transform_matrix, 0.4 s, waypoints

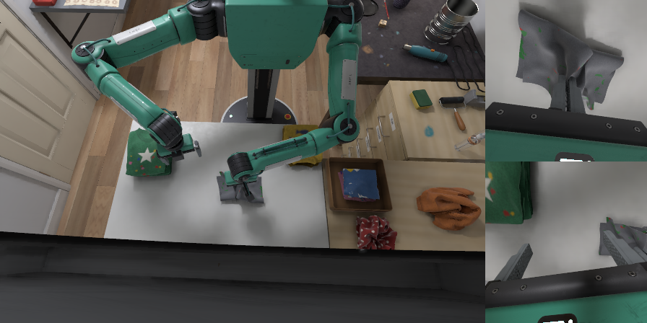R 537 -320 181, 0 -1 -100, -29 96 -1, 110. L 601 -108 62, -1 0 -100, 20 -98 0, 3. Base. Camera 865 -86 970, -37 -2 -93, -2 100 -1
right matrix: -0.957 -0.290 -0.005 0.537 -0.290 0.957 -0.008 -0.320 0.007 -0.006 -1.000 0.181; gripper: 0.110
left matrix: 0.981 0.196 -0.005 0.601 0.196 -0.981 -0.003 -0.108 -0.006 0.002 -1.000 0.062; gripper: 0.003
base: 0.000 0.000 0.000

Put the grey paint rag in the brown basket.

right matrix: -0.957 -0.290 -0.005 0.538 -0.290 0.957 -0.008 -0.320 0.007 -0.006 -1.000 0.180
left matrix: 0.996 0.093 -0.005 0.594 0.092 -0.996 -0.003 -0.080 -0.005 0.003 -1.000 0.159; gripper: 0.004
